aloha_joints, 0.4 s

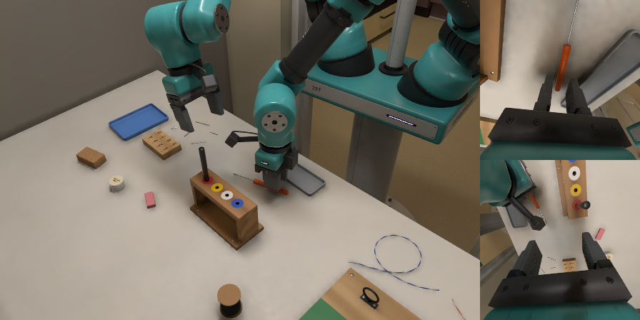R joints -16 41 85 -6 54 -66, 683 -107 204, 2 26 -96, 100 -9 0, 70. L joints -23 51 107 -34 35 -26, 602 25 39, 1 0 -100, -98 -20 -1, 25. Camera 1120 442 690, -52 -54 -66, -67 74 -7
[-0.398, 0.885, 1.861, -0.593, 0.613, -0.450, 0.27, -0.272, 0.713, 1.489, -0.109, 0.943, -1.146, 0.75]

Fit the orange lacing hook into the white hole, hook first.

[-0.391, 0.901, 1.862, -0.602, 0.598, -0.442, 0.27, -0.272, 0.713, 1.489, -0.109, 0.944, -1.146, 0.75]
